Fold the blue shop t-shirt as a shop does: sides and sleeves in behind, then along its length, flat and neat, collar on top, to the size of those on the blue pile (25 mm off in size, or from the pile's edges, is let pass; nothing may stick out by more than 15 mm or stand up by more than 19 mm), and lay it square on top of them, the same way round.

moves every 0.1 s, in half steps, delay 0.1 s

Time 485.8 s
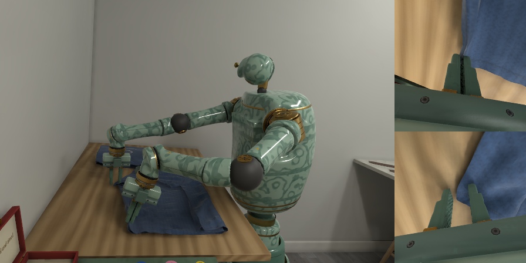C511 R425629560500600499594500534024e486562598 L460622470471595493594530519003e540562441

hold
hold
R503502501501500502500
R503506501502500503496
R503506501
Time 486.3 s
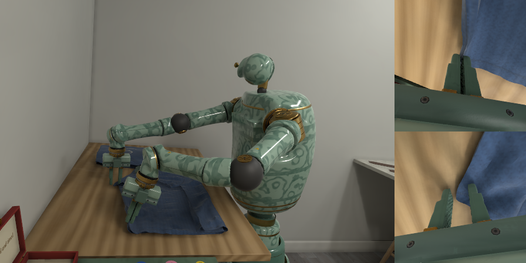C511 R425629560499600500594501534024e486562598 L460622470471595493594530519003e540562441

hold
hold
R502504499498500501496
hold
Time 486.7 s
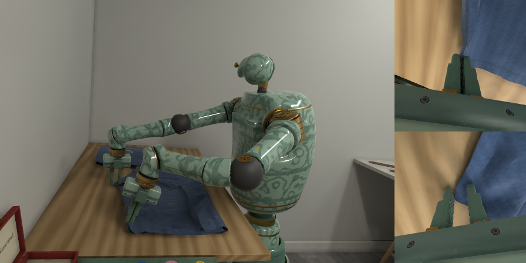C511 R425629560498600500594501534020e486563598 L460622470471595493594530519003e540562441

hold
hold
R503504501500500500496
hold
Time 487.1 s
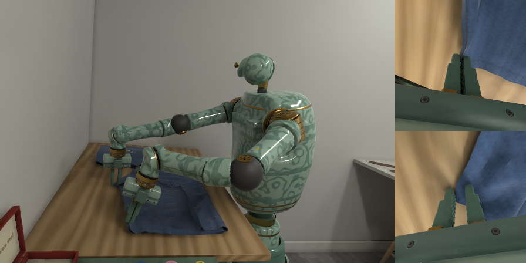C511 R425629560498600500594502534016e486563600 L460622470471595493594530519003e540562441

hold
hold
R500502500500500500497
hold
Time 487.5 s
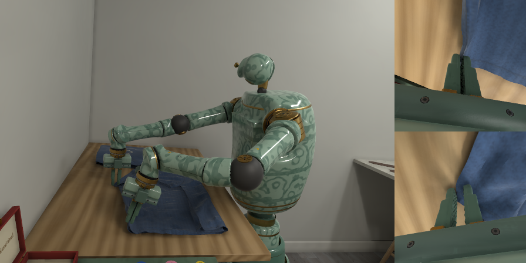C511 R425630560498600500594502534008e486564600 L460622470471595493594530519003e540562441

hold
hold
R503502501500500500497
hold
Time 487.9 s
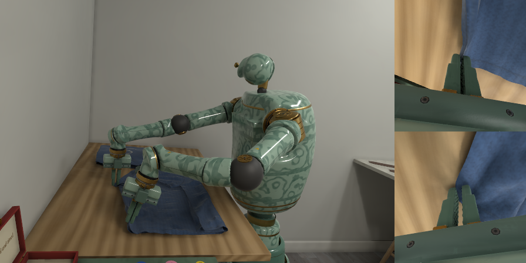C511 R425630560498600500594502534000e486564599 L460622470471595493594530519003e540562441

R500500500500500500507
hold
hold
hold
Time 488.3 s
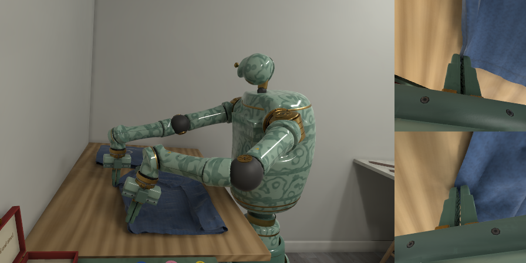C511 R425630560498600500594502534004e486563599 L460622470471595493594530519003e540562441

R503502501500500500495
hold
hold
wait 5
R501494502500502500500
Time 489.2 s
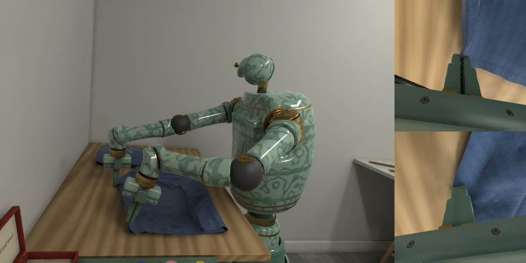C511 R425630560498600500594502534000e486564600 L460622470471595493594530519003e540562441

R502480503
R504466507499504503500
R505458513499506503500
R507460517499506503500
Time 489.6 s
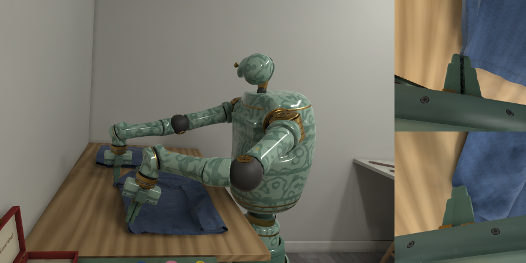C511 R426625561497600500595503532000e485564604 L460622470471596493594530519003e540562441

R507464517499504503500
R508476514
hold
hold
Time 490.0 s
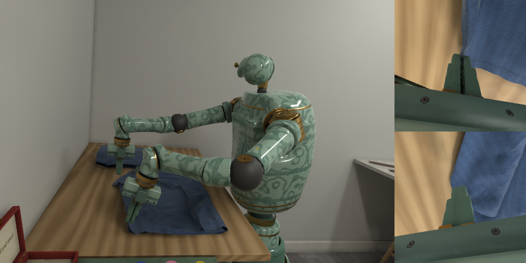C511 R427619564495600500595505529000e484565613 L460622470471595493594530519003e540562440

hold
hold
R499498498500494500540
R500500496500486500540
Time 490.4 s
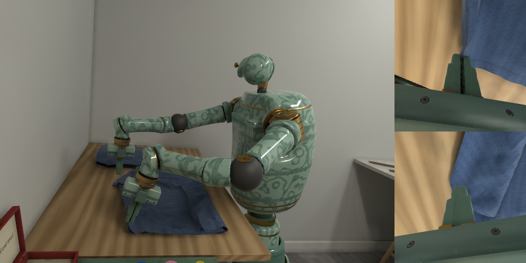C511 R427619564495600500595504530000e484565613 L460622470471595493594530519003e540562441

R499500494500482500533
R499500494500478500500
R498500492500476500500
R498500492502474499500
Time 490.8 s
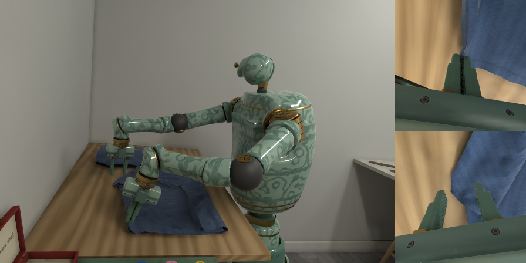C511 R426619563496600499591504541042e484564611 L460622470471595493594530519003e540562441

R498500492503472501500
R498502492503472501500
R498504492502470499500
R498504492500468500500
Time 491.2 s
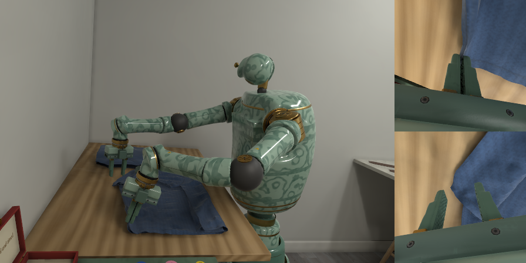C511 R426620561496600500579503561042e484563608 L460622470471595493594530519003e540562441

R498504492500468500500
R499506494502468499500
R499506494502466499500
R498508497503466501500
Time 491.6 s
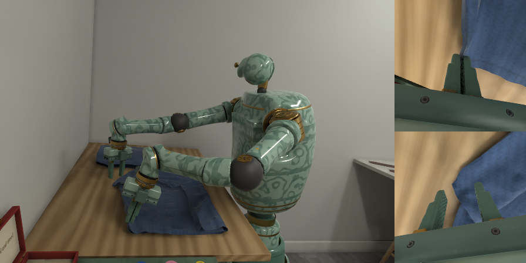C511 R425621559497600500562502579042e485562604 L460622470471595493594530519003e540562441

R498508497503466501500
R499508498502466499500
R501508497500466500500
R501510497500466500500
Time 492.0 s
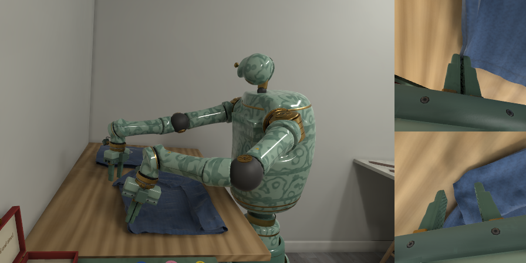C511 R425623559497600501542500591042e485562600 L460622470471595493594530519003e540562441

R500510500502466499500
R501508497503468501500
R502508499503470501500
R500510500500470500500
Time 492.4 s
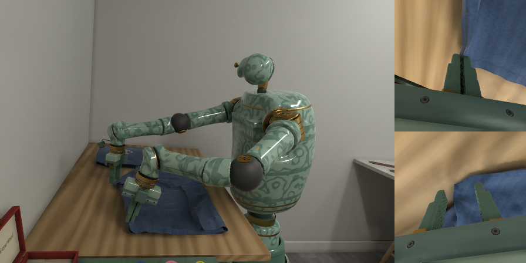C511 R425625558497600501518499598042e486562598 L460622470471596493594530519003e540562441

R500508500500472500500
R500506500502474499500
R501506502502476499500
R500506500500478500500
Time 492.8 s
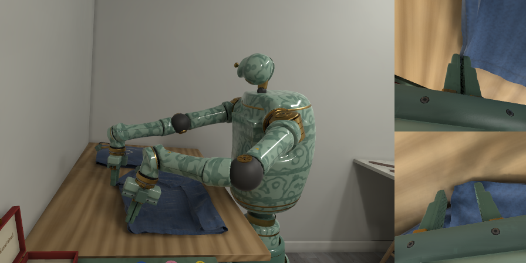C511 R425627558497600502495498600042e487562596 L460622470471596493594530519003e540562441

R501506502500482500500
R502504499500484500500
R502502499501490502500
hold
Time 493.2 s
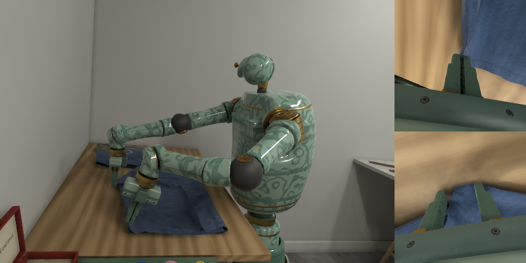C511 R425629558497600502481498598042e487562595 L460622470471596493594530519003e540562441

R501498502
hold
hold
hold
R500502500
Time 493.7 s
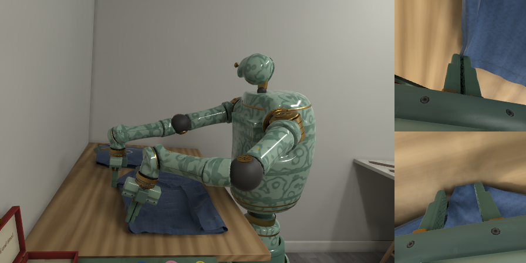C511 R425628558496600502481497598042e487562596 L460622470471595493594530519003e540562441

R501504502
R503504501
R501504502
R500504500
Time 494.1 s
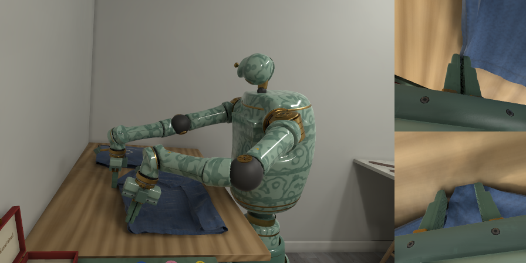C511 R425629558496600502481497598042e487563596 L460622470471595493594530519003e540562441

hold
R500504500
R501504502
hold
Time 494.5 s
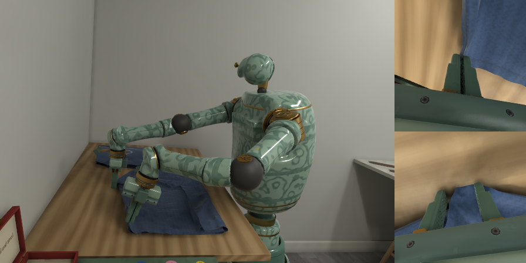C511 R425630558496600502481497598042e487562594 L460622470471595493594530519003e540562441

hold
hold
hold
R500504500499500498500
R500504500499500498495
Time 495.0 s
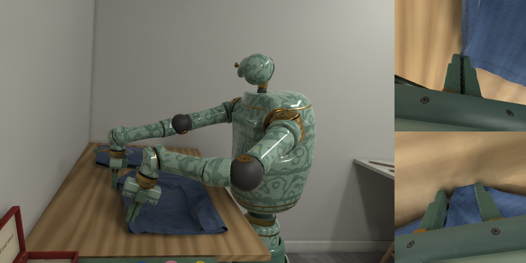C511 R425630558496600502481497598042e487562594 L460622470471595493594530519003e540562441

hold
hold
hold
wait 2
R501504502500500500495
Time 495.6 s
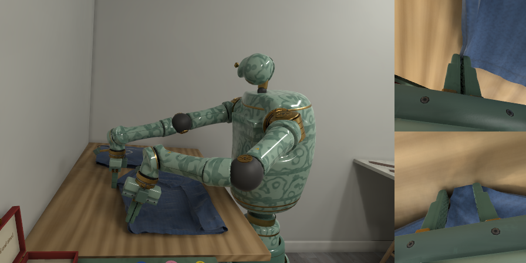C511 R425630558497600502481497598037e488561592 L460622470471595493594530519003e540562441

hold
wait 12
R502506499
hold
R502504499
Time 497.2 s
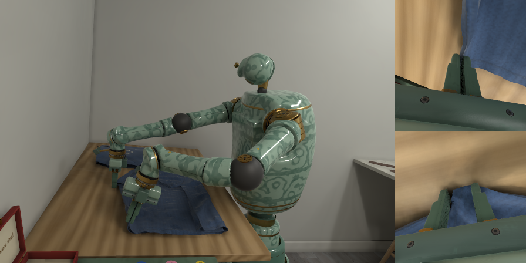C511 R425630558497600503481497598032e488560592 L460622470471595493594530519003e540562441

hold
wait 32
R500506500498500501494
hold
R503504501
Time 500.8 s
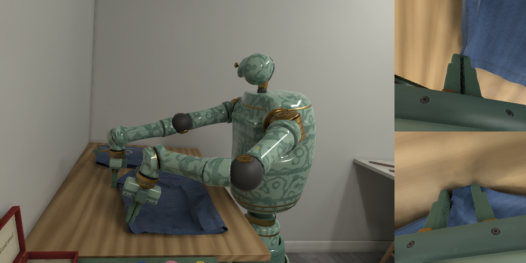C511 R424630558497600503481497598027e488561592 L460622470471595493594530519003e540562441

hold
R502504499499500498495
hold
R502504499498500501495
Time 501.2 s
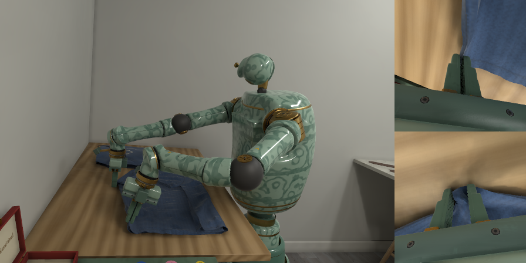C511 R424630558496600503481497598022e488561592 L460622470471595493594530519003e540562441

hold
R501506502500500500495
hold
R502504499499500498497
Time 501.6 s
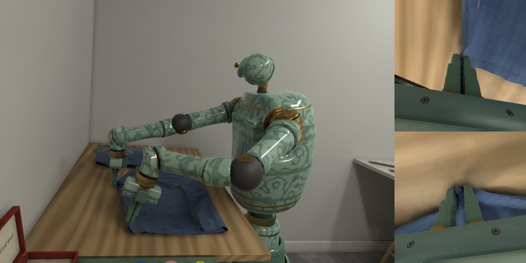C511 R425630558497600502481497598013e488561593 L460622470471595493594530519003e540562441

hold
R500504500498502501497
hold
R501504502500500500500
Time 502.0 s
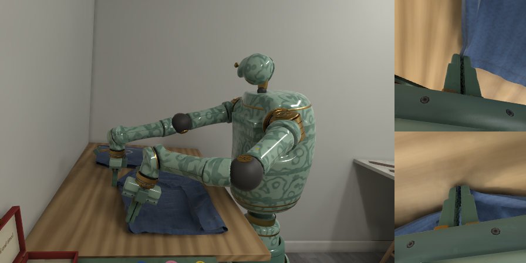C511 R424630558497600502481497598005e488561593 L460622470471595493594530519003e540562441

hold
hold
hold
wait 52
R503496501497508499500
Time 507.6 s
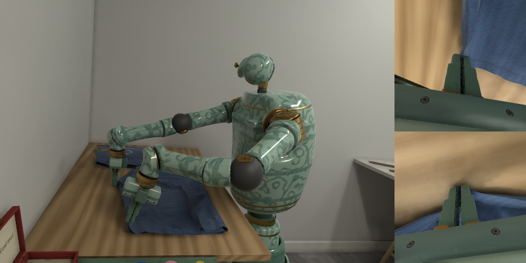C511 R425630558497600502481497598005e488561593 L460622470471595493594530519003e540562441

R502484503496516498500
R502474508495520499500
R504468511495522499495
R506468515495524499500
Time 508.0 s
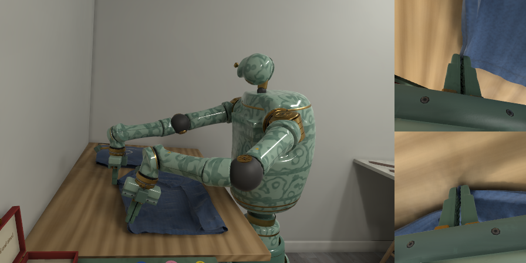C511 R425627559498600500490500600005e486563598 L460622470471596493594530519003e540562441

R506470515494526497500
R506474518494522497500
R505480516496518498500
R503488510
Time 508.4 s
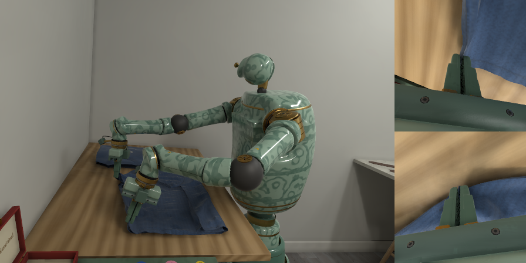C511 R426621562499600496508504600003e484565608 L460622470471595493594530519003e540562440

hold
hold
hold
R500490504498508501500 L501496502
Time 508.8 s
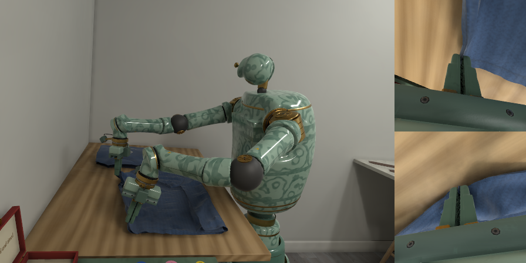C511 R426619563499600495512505599003e484565610 L460622470471596493594530519003e540562440

R498478508498516501500 L501492502501500497500
R498472513500520500500 L500488500
R499468514500522500500 L502488499501500497500
R499464514498526501500 L502486499501500497500
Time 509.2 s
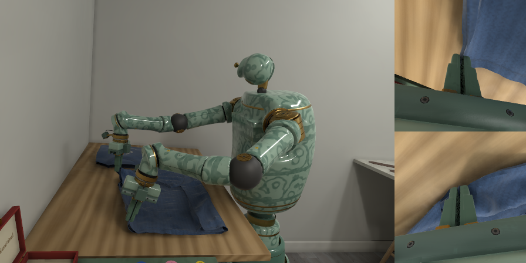C511 R425615565498600495524505597003e484564612 L460620470473596494594528519003e539562441

R498460517498528501500 L500484500501500497500
R499456519498530501500 L501484502501500495500
R499456519500530500500 L503486501501500495500
R500456521500532500500 L504486500500500496500
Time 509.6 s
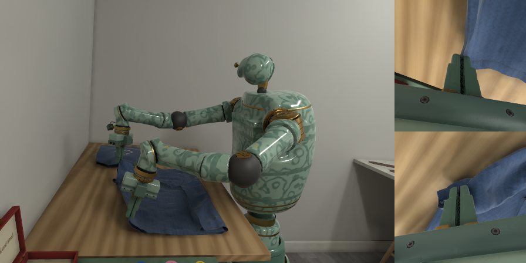C511 R425606569496600494544507590003e483562618 L460617470476597495595525519003e538560441

R503454521498532501500 L505486501500500496500
R506452522498532501500 L506486503501500495500
R507454524500534500500 L506486503502500496500
R509456523500534500500 L508486502502500496500
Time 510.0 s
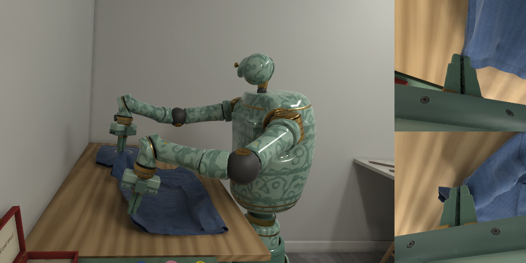C511 R426596573494600494564508577003e481559624 L461614470479598495596521520003e538558441

R508458521498532501500 L509486504501500495500
R508460521498530501500 L509488504
R509460520498528501500 L508490502500502496500
R511464519499526498500 L510490501
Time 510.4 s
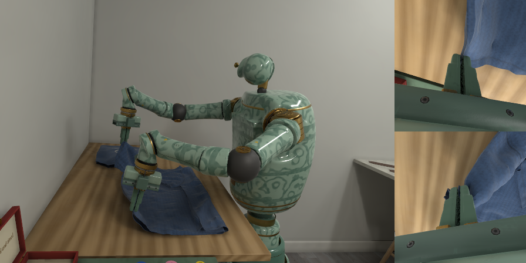C511 R427588578492600495580510560003e481554630 L463612471482598496596518520003e537557441

R508466518499524498500 L508490502501500497500
R506472515500520500500 L508492502501500497500
R507476512498518501500 L505492501502500496500
hold
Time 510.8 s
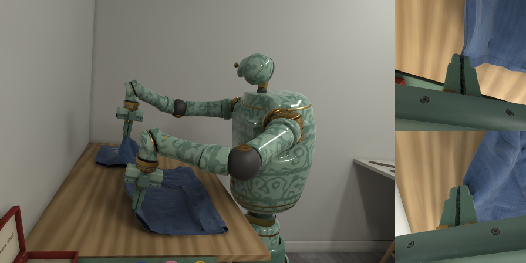C511 R429581582491599496589510545003e481549634 L464610471485599497597516519003e537556440

R502494503 L503498501
hold
hold
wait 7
B496500500
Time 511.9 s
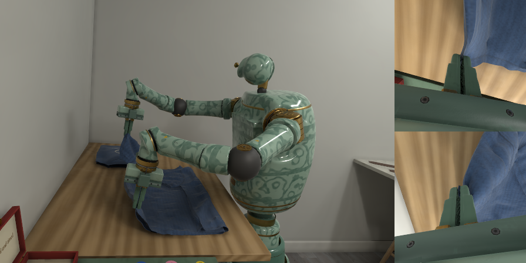C511 R429580582491599495590510543003e481548636 L465610471485599498597515519003e537555440

B485500500
B471500499
B464500499
B467500499
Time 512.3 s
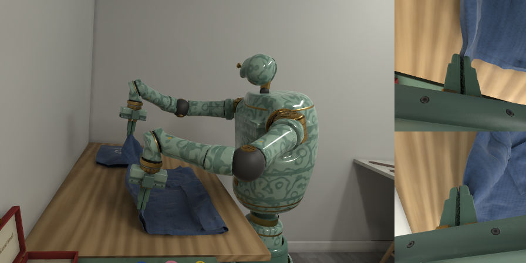C511 R434581583491600495590510543003e487548637 L470611472486599498597514519003e543556441

B480500500
hold
hold
hold
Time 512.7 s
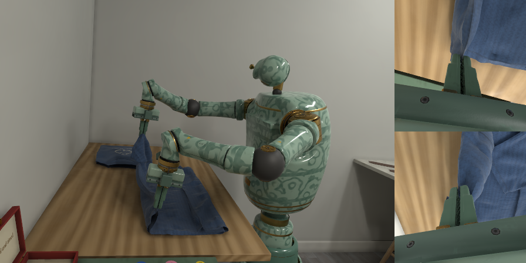C511 R445580586491599495590511543003e496548639 L480610475485599497597515519003e553556443

hold
hold
hold
hold
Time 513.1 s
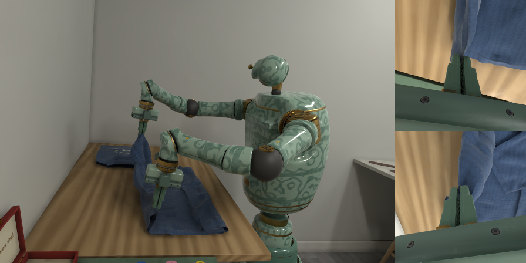C511 R444580586491599495590510543003e496548639 L480610475485599497597515519003e552555443

hold
R518498503499502503500 L505500501499500503500
R535502508499504505500 L510502501499500505500
R545506511499504505500 L515504503499500505500
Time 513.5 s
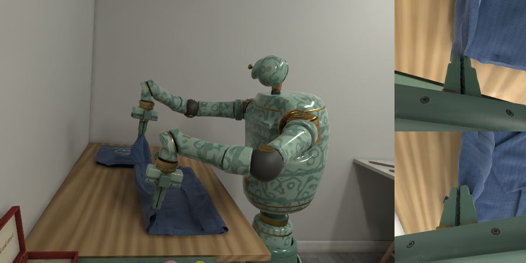C511 R445580586490599495590511542003e496548640 L480610475485599497597516519003e553556443

R551506512498506504500 L516504504500500507500
R556510513499506505500 L515506503500500507500
R561512513497506506500 L518506503500500507500
R564518514497508506500 L520508502498500508500
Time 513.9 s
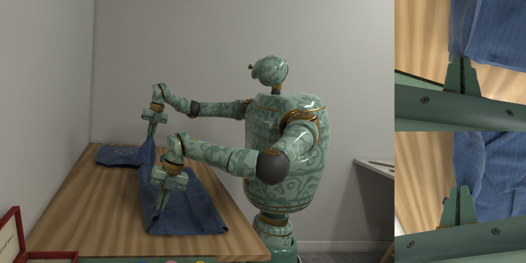C511 R454581588486599494591515539003e499550651 L482611475480598497596520519003e557557441

R565524516497508506500 L520510502498500508500
R565530516498508508500 L518512503498500508500
R563538517498508508500e528528539 L519512505499500510500
R559544514498508508500 L519512505497500511500
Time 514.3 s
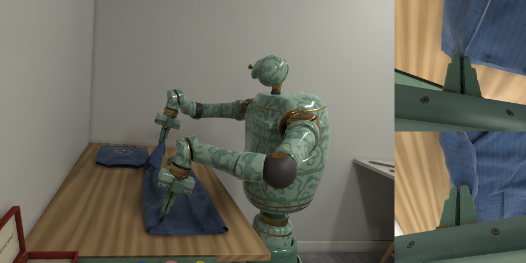C511 R469587592478597493592523533003e505553661 L487614476474596495595527519003e561558438

R556548513498508508500 L518514503497500511500
R554550513498508508500 L515516503499500510500
R548552511498508508500 L515516503499500510500
R543550510497508506500 L514514504498500508500
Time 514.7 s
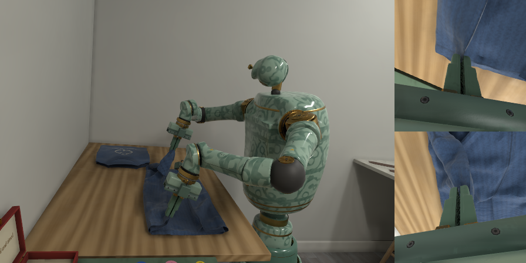C511 R481597595471596493592530527003e511560668 L490617477466594493592534518003e566560436

R538550510497508506500 L513514502498500508500
R533548509498506508500 L511514503500500507500
R529544506498504508500 L511512503500500507500
R526538506499504505500 L510510501500500507500
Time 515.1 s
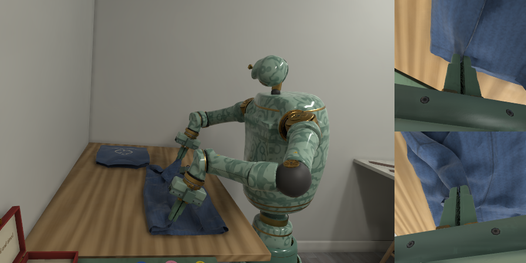C511 R489608597466594492591535521003e517567672 L493620477461592492590540518003e570561436

R522530506499506505500 L507510500499500505500
R512518505
hold
R500500500
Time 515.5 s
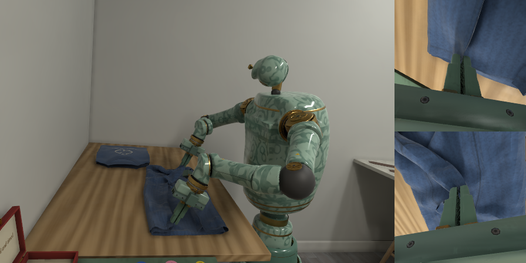C511 R493615598462592493590539518003e520571674 L494622477458590492588543518003e572562435

hold
hold
hold
R492484498
R482468497
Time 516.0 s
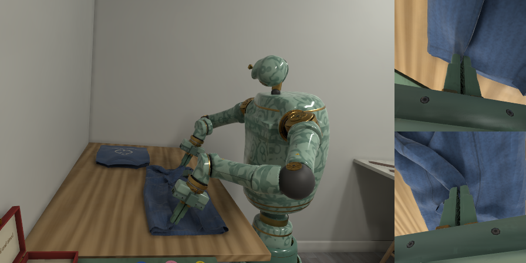C511 R493615598462592493590539518003e520571674 L494622477458590492589543517003e572562435

R474458494
R471454494499500498500
R465448492
R461446493
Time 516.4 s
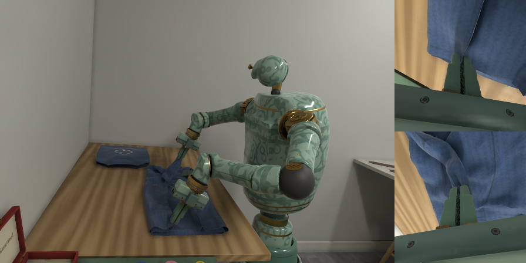C511 R487606596463592492591538518003e516566672 L494622477458590492588543517003e572562435

R457444490500500500500
R453444490
R447446489
R442448488500500500500e475482468
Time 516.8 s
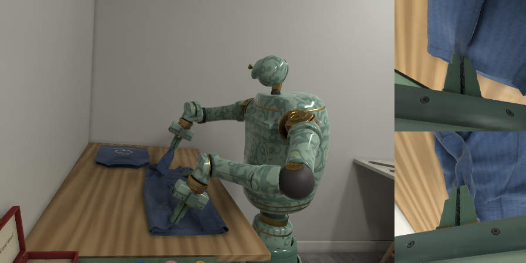C511 R479595595463593492591538518003e511560669 L494622477458590492588543517003e572562435

R435452487
R431458485500500500500
R426462485500500500500
R423466482
